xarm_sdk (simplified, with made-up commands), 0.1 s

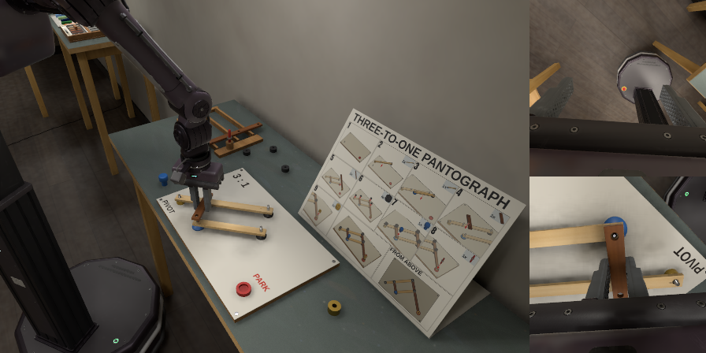R 38 -545 52, -1 0 -100, -16 99 0, 19. L 429 291 356, 0 0 -100, 0 -100 0, 110. Base. Camera -608 -983 704, 74 31 -60, 38 -93 -1
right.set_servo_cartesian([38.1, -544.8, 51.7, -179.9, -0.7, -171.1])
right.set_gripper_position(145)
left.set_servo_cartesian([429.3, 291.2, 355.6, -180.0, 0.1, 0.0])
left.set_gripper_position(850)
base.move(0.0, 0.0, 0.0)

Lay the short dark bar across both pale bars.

right.set_servo_cartesian([38.3, -544.9, 46.3, -179.9, -0.7, -171.1])
right.set_gripper_position(0)
left.set_servo_cartesian([429.1, 291.2, 355.2, -180.0, 0.1, 0.0])
base.move(-0.2, 0.0, 0.0)
